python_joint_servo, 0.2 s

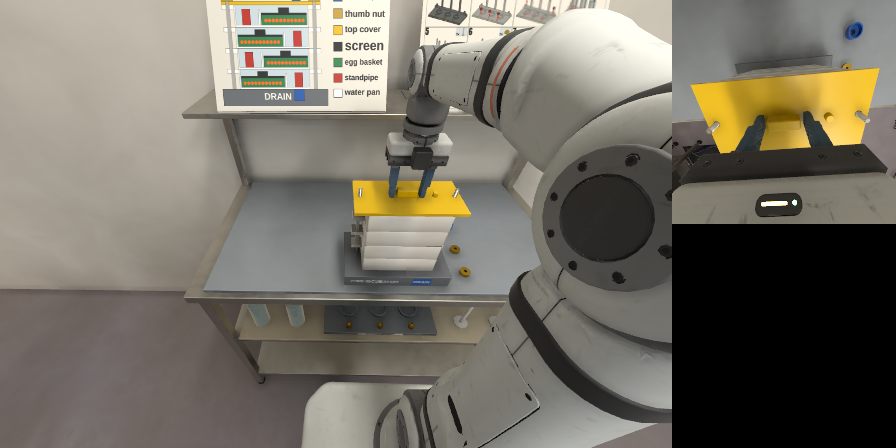R joints -1 -2 102 0 81 0, 452 9 257, -1 0 -100, 1 -100 0, 55. Torso joints 386. Base. Head 1 43. Camera 6 152 572, 73 2 -68, 2 -100 0
arm.servo_j([-0.020, -0.036, 1.781, 0.004, 1.406, 0.006])
arm.gripper.move(0.055)
torso.move(0.386)
base.move(0.000, 0.000, 0.000)
head.move(0.025, 0.752)

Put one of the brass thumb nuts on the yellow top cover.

arm.servo_j([-0.017, -0.036, 1.729, 0.004, 1.458, -0.023])
